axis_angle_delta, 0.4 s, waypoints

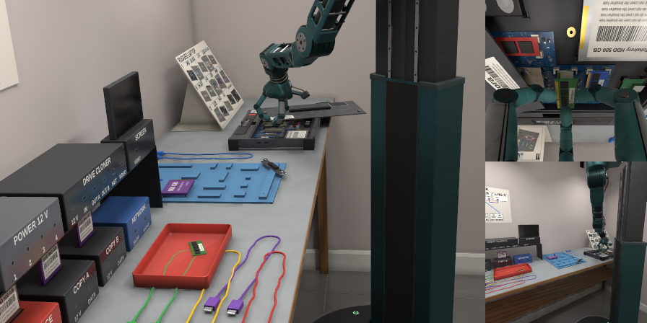R -21 -525 47, 18 -18 -97, 96 26 12, 26, tips 0 -25 137, 22 12 137, -12 7 132. Base. Camera 1215 1138 602, -53 -79 -31, -82 57 -6

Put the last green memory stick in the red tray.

position: 0.9 0.7 2.9; rotation: -0.42 -0.90 0.09 0.5; gripper: 1.1; thumb: 0.0 0.8 -0.5; index: -1.2 -0.7 -0.8; middle: 0.1 -0.1 -0.1
base: 0.0 0.0 0.0
